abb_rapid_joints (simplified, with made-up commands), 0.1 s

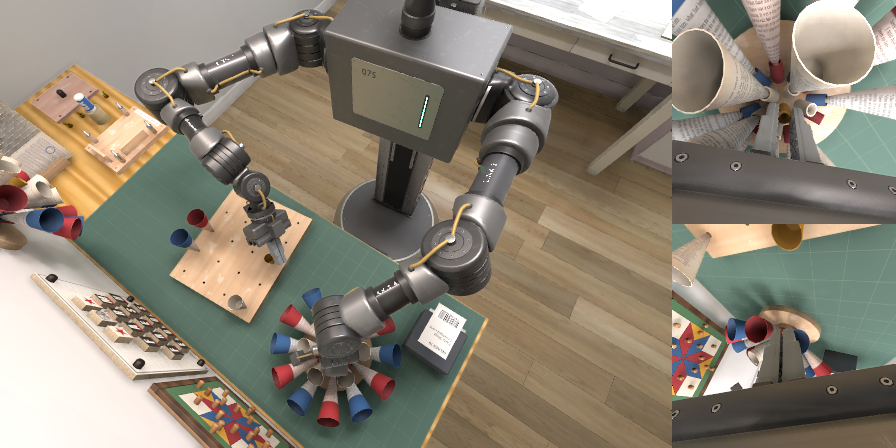R joints 90 39 -98 120 -45 -25 72, 551 -103 149, 46 49 -74, -88 15 -45, 1. L joints 95 4 -117 50 -66 22 82, 674 125 82, 6 -8 -100, -85 -52 0, 14. Torso joints 714. Base. Camera 665 190 925, -32 -25 -91, -49 87 -7
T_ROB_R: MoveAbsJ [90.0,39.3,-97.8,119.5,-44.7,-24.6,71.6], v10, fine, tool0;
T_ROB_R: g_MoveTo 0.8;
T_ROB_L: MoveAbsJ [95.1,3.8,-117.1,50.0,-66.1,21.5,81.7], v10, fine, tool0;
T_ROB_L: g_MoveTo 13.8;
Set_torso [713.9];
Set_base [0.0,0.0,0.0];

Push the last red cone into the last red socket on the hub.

T_ROB_R: MoveAbsJ [96.9,42.1,-99.3,117.9,-53.9,-13.2,79.6], v300, fine, tool0;
T_ROB_R: g_MoveTo 5.4;
T_ROB_L: MoveAbsJ [95.1,3.7,-117.0,50.3,-66.0,21.6,81.7], v30, fine, tool0;
T_ROB_L: g_MoveTo 9.4;
Set_torso [712.7];
Set_base [-0.1,0.0,0.0];
